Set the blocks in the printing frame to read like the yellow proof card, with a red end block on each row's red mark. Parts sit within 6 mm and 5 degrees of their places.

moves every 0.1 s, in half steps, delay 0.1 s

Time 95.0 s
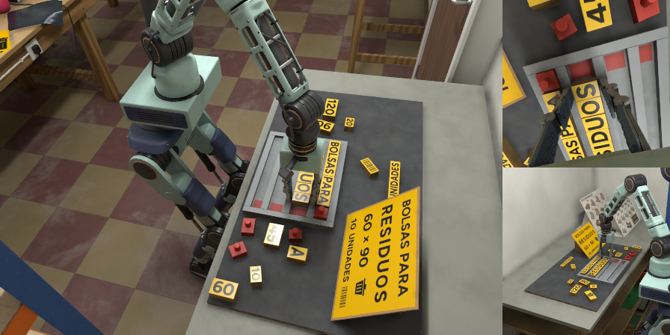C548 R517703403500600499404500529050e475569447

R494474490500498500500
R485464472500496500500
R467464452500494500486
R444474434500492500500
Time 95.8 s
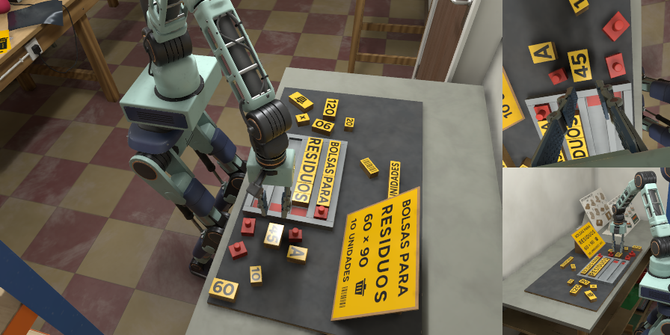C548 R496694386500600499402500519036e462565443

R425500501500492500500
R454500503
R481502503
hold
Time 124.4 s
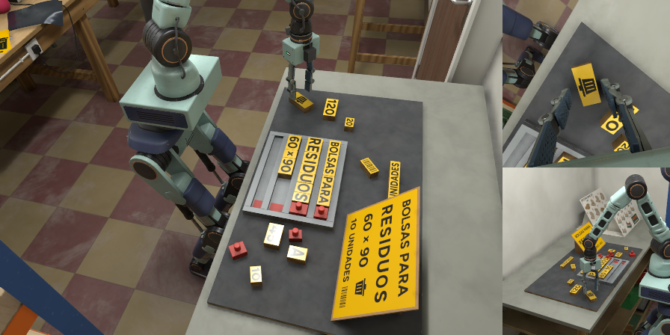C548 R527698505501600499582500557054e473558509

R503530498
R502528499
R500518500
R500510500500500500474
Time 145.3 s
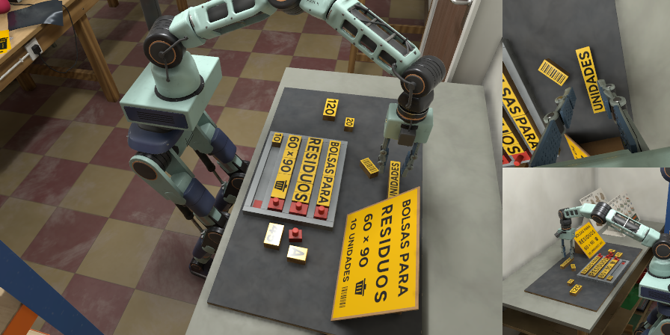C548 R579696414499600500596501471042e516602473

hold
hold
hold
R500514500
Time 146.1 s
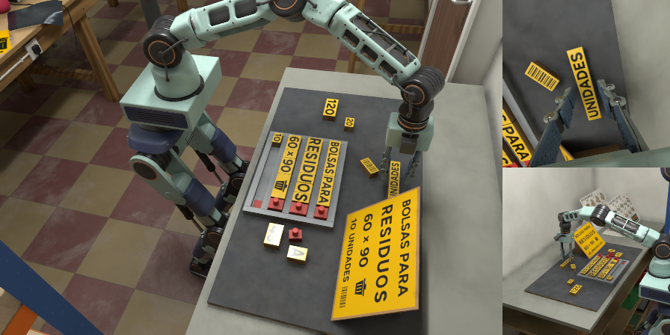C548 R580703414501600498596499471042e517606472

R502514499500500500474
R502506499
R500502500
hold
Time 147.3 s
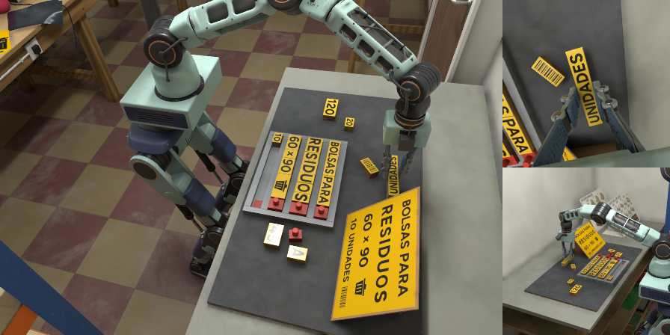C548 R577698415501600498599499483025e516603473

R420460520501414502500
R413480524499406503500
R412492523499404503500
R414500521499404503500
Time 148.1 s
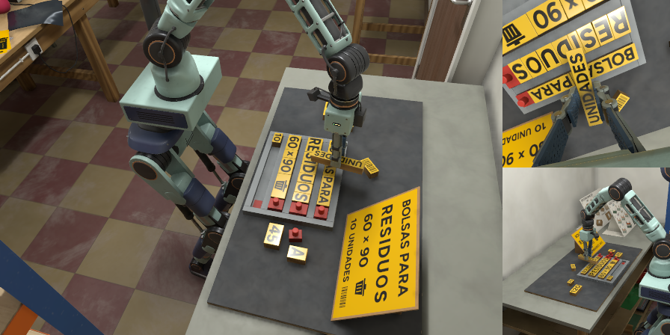C548 R541691424501600499535501594025e493570477

R414498521501404502500
R414500521501406502500
R411500521499404503500
R414500521499404503500
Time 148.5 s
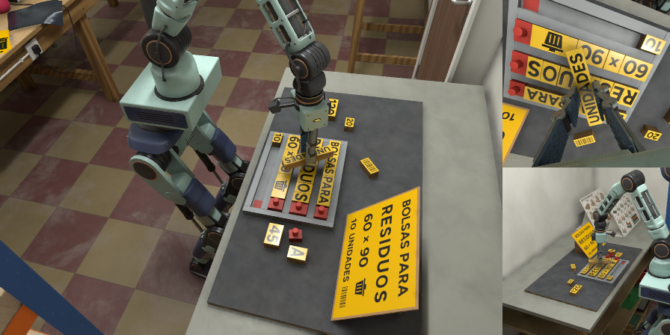C548 R521691430501600499464501593025e478560474

R416504520501406502500
R419518518501412502500
R426532518501418502500
R451532512501444502500
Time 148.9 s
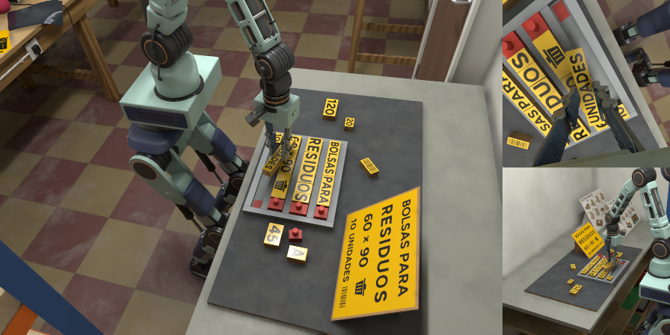C548 R503694434501600499413501549025e465554472

R474528507501470502500
R490516504500488500500e512504500
Re506502506
hold
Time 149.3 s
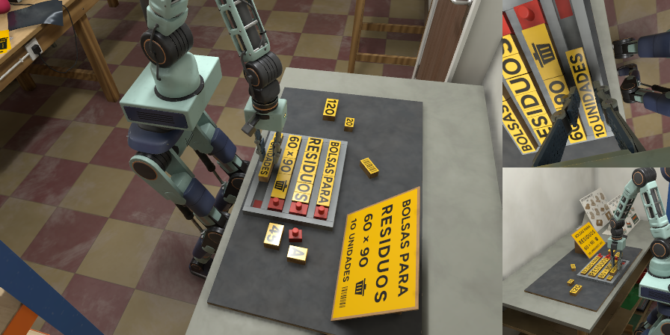C548 R498699436500600500404500529025e464554470

hold
R502504506
R503510512
R502512511
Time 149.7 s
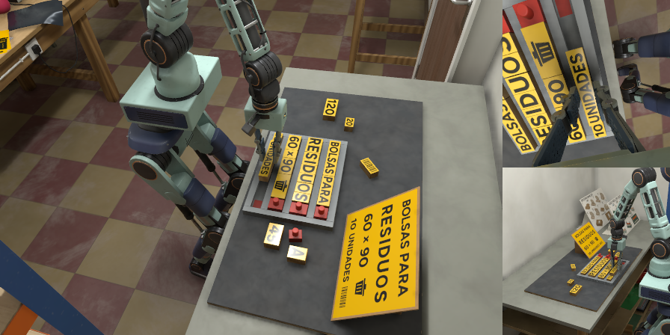C548 R498700437500600500404500529025e465554470

R502512503
R501512502
R501512502
R501508502
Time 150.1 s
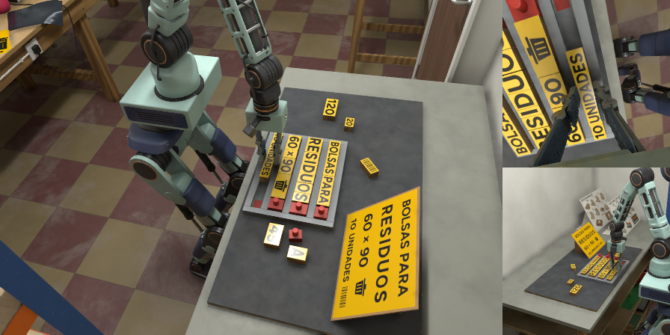C548 R498703438500600500404500529025e467556469

R500504500
R500502500
hold
hold
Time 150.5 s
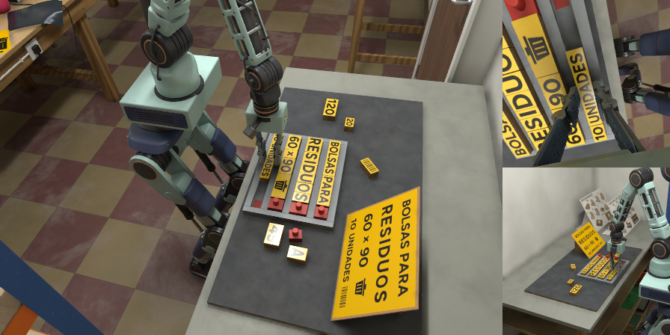C548 R498703438500600500404501529025e468556469

R500502500500500500510
R500502500500500500506
hold
hold
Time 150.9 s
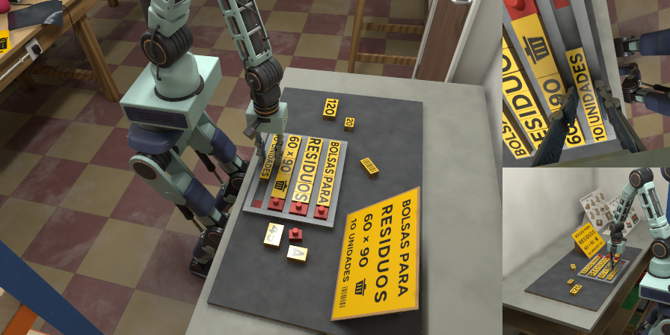C548 R498703438500600500404500529031e468556468

R500492500
R500482500
R504470500
R513460499500496500500
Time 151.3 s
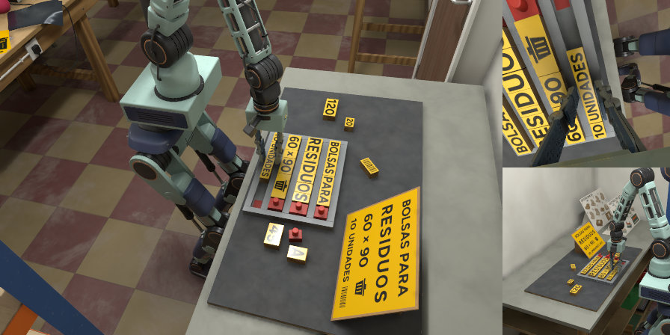C548 R499701438500600500404500529031e467555470

R537464495500490500511
R570478491498480501500
R601492488499472503500
R617498487501468502500
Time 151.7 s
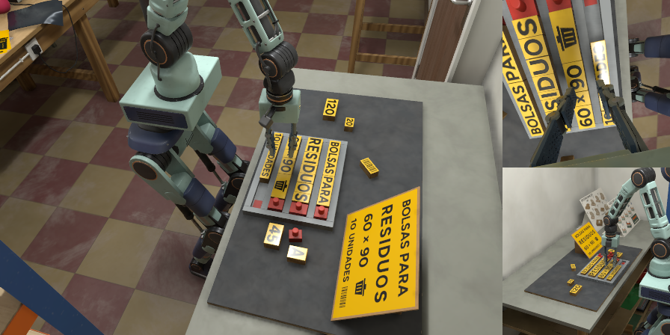C548 R513694436500600499401500515042e469556471

R621500485502468499500
R625500484501468497500
R623500485499466498500
R625500484499466498500e566552484
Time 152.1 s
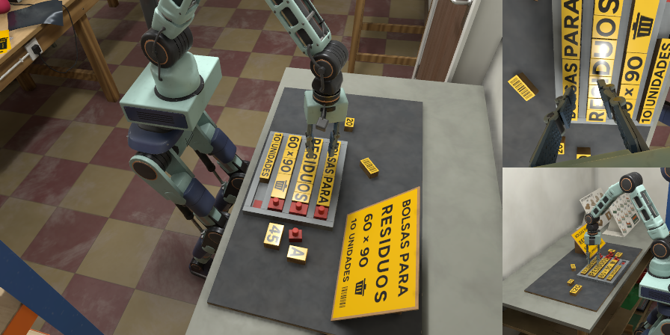C548 R537694433499600500400499494042e480563467

R621502485499468498500
R610506487499470498500
R585508489500476496500
R552512493500486496500
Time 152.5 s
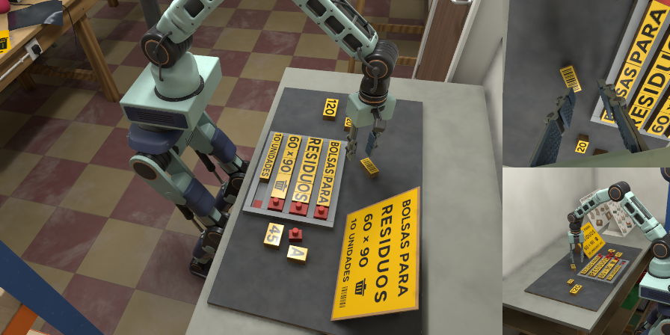C548 R562695430499600500405499470042e495576462

R523508495
R509504499499498498500
hold
hold
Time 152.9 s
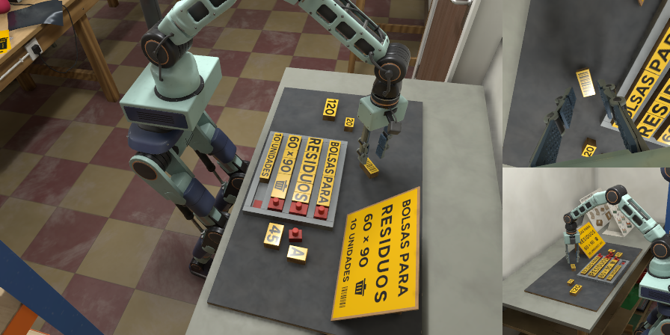C548 R567697429500600499406499465042e499581461

hold
R499514498
R501530497
R502538499
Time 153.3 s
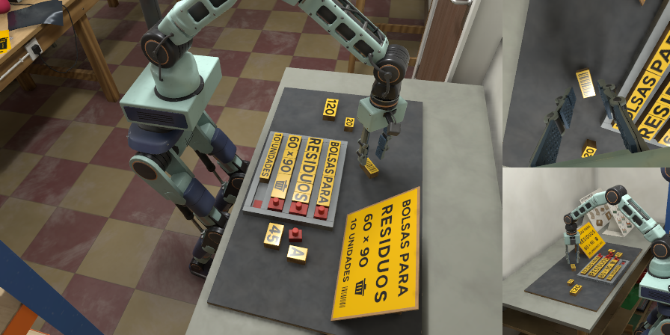C548 R567700429500600499406500466042e500582460

R502534499
R500526500
R500516500502500499474
hold
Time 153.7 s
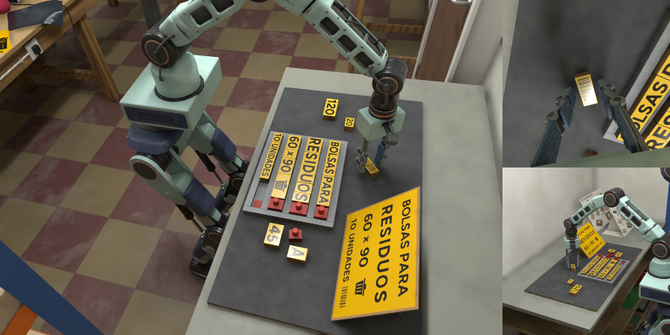C548 R567706429500600499406500466042e501585459

hold
hold
hold
hold
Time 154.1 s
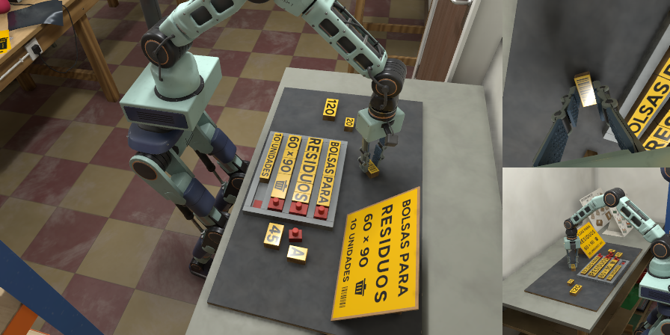C548 R567706429500600500406500466025e501585459

R497498499
R489486498500502500500
R475472494500506500500
R444454486500514500500
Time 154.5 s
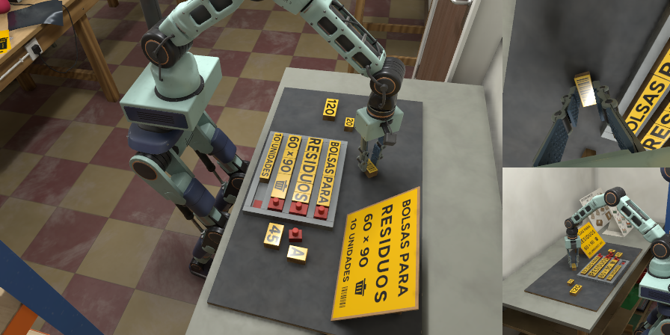C548 R565704428500600500406500467025e500584459

R409444480500522500500
R387446475500528500500e427426516
R380460475501530502500
R374478473500530504500
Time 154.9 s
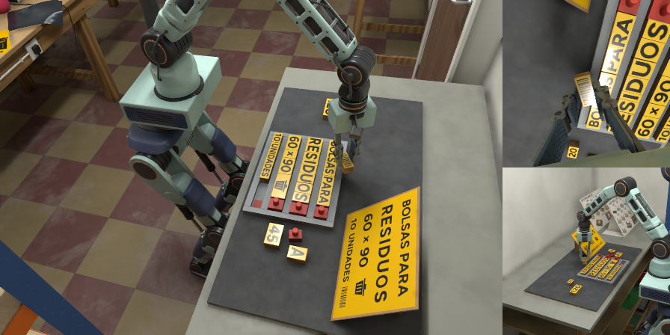C548 R545693424502600499401501484025e487570461

R373492472499530503500
R376500472501530502500
R376500472501532502500
R377502471501530502500
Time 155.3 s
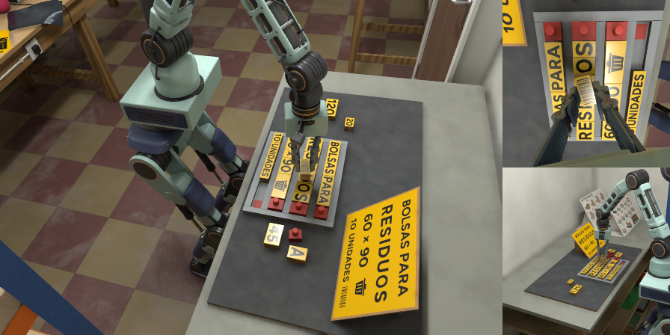C548 R517691418501600499400501507025e473560463

R381506474501528502500
R403518478499524503500
R431530485499518503500
R461534491499510503500
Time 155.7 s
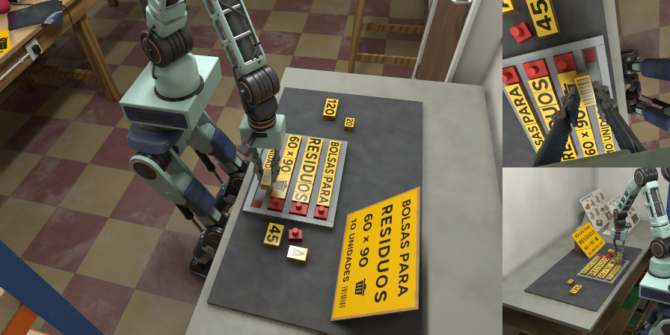C548 R494694414501600499404501526025e462556462

R486528497
R497514499
R500506500500500500500
hold
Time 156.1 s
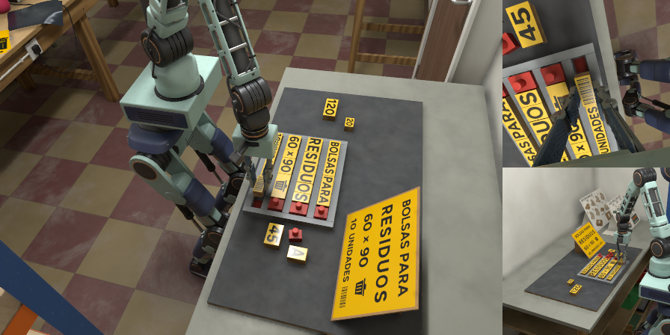C548 R491699413500600499404500529025e464558459

hold
R503506505
R503512508
R503514508
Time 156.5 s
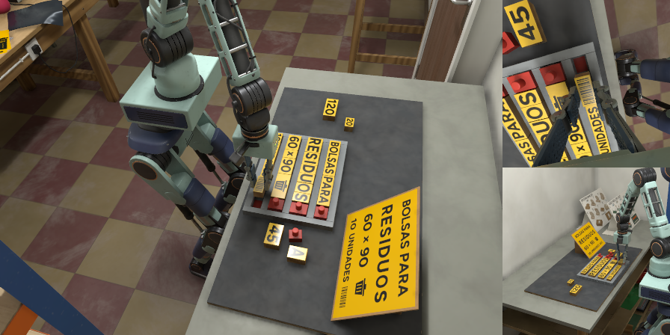C548 R491700414500600499404500529025e464558458

R500512504
R501512502
R501512502
R501508502
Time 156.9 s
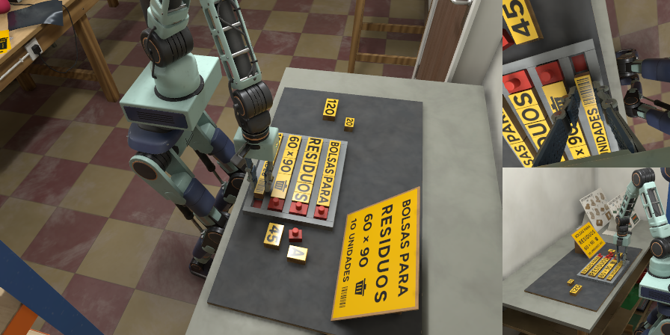C548 R491702414500600499404500529025e465559457

R500504500
hold
hold
R500502500500500500510
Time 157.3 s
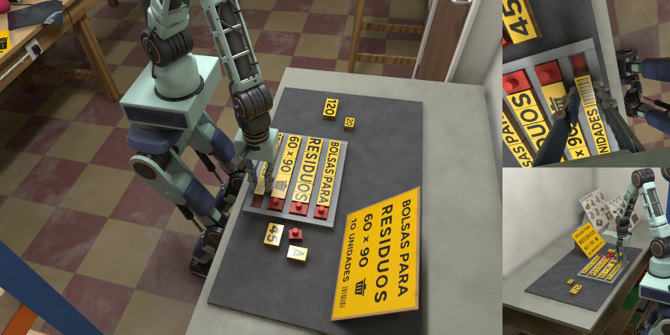C548 R491703415500600500404500529025e466560456

R500502500500500500507
hold
hold
R500494500e504496510
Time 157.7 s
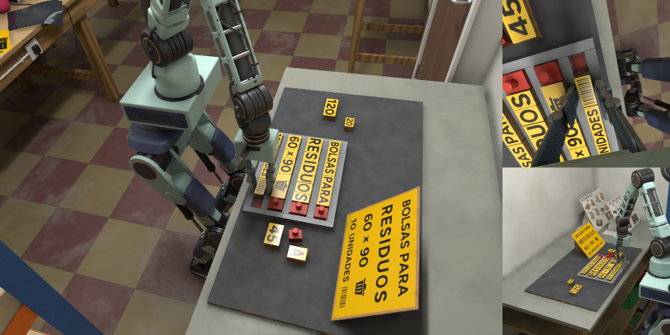C548 R491703415500600500404500529032e466560456

R502482499499502498500
R509468487500514500500
R517460468500534500500
R529466446500558500500
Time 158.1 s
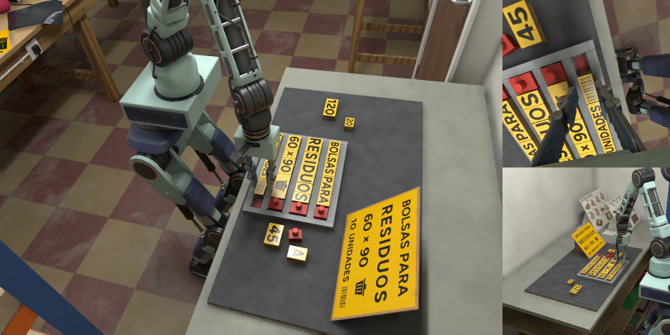C548 R492698413500600500407500537032e465558459

R543480425500582500500
R548494412501594502500
R552500410500596500500
R550500411500596500500
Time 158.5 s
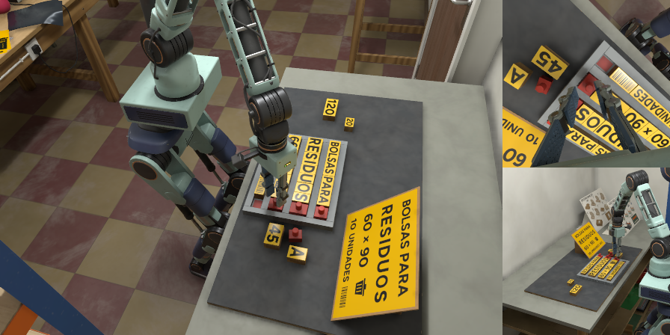C548 R501694396500600500446500584032e473563456

R547500418500590500500e557554471
R538502433499572498500e545546478
R524504459499544498500
R509502480499520498500
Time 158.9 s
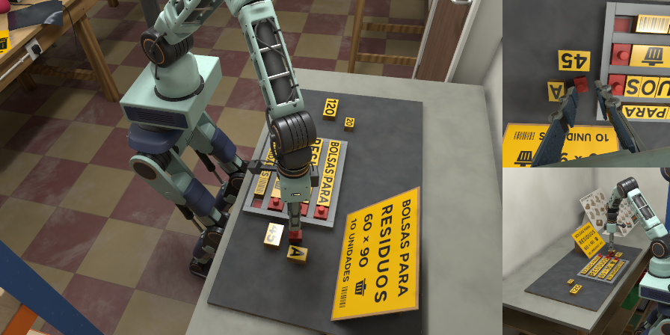C548 R510695380500600500502500600032e485574449

R501500494497508499500
R500500500
R500500500
R499500498500498500500
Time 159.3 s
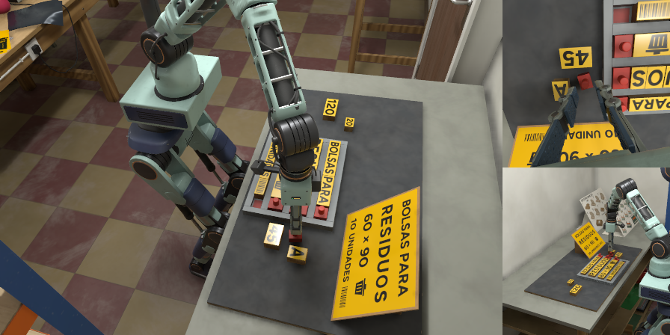C548 R511695378500600499509501600032e486576448

hold
hold
R500514500
R499528498
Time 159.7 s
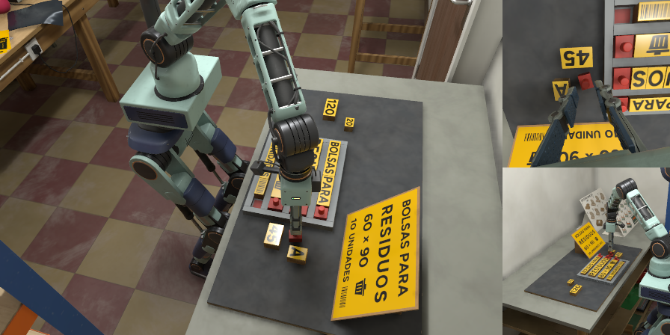C548 R511696378500600499508501600032e486577448

R499534498500498500500
R499532498
R500524500
R501514502500500500476
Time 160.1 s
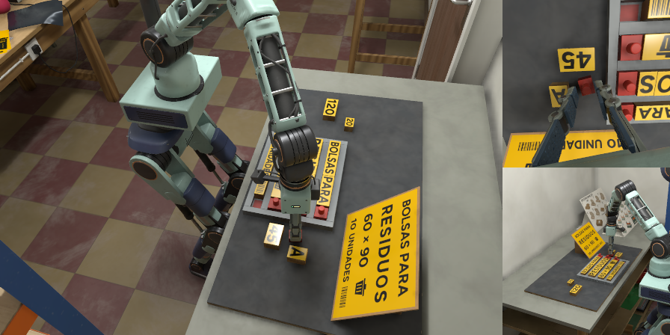C548 R510702378500600500507500600032e487579445

hold
R500502500
hold
hold
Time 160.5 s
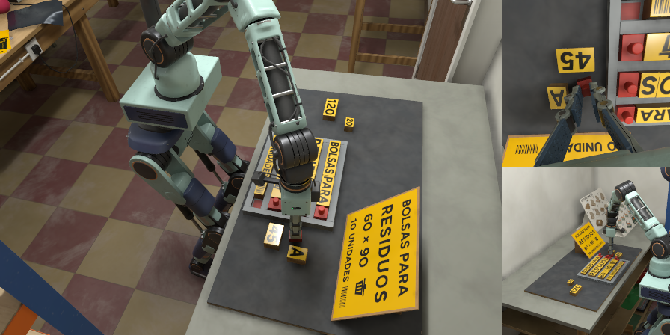C548 R511703378500600500507500600015e488580445

hold
R500498500
R500486500
R498468504500496500500
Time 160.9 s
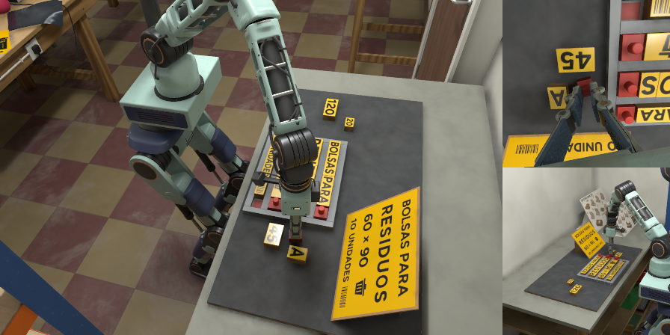C548 R511703378500600500507500600014e488580445

R487448513500480500500
R474436526500458500500
R459436543500432500500
R444448554500414500500
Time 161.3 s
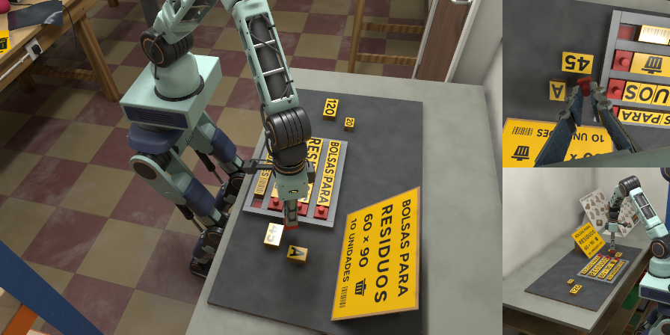C548 R505690384500600499476501597014e478568451

R439474560500404500500
R440500562501400502500e445462525
R442530558501404502500
R450546551501414502500
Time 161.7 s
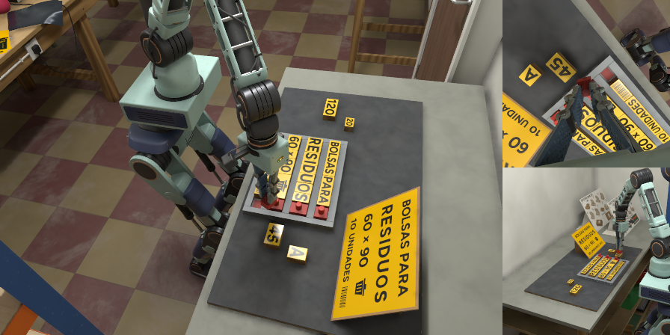C548 R494687395501600499423501564014e468560456

R463546535501440502500
R481534519501468502500
R493520507500488500500
hold
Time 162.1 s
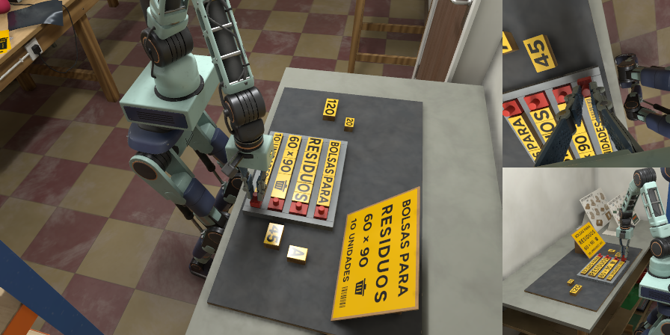C548 R487696402500600500405500530014e464559455

hold
hold
R502500503
R503504508
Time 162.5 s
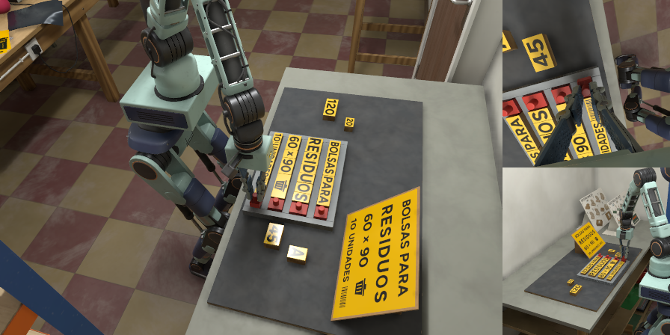C548 R487697402500600499404500529014e464559455

R501506509
R502506506
R502508503
R501510502
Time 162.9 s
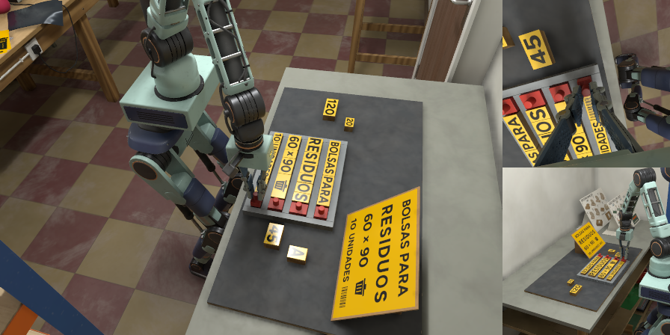C548 R488698404500600499404500530014e464559455

R500512500500498500500
R499512498
R499508498
R500504500
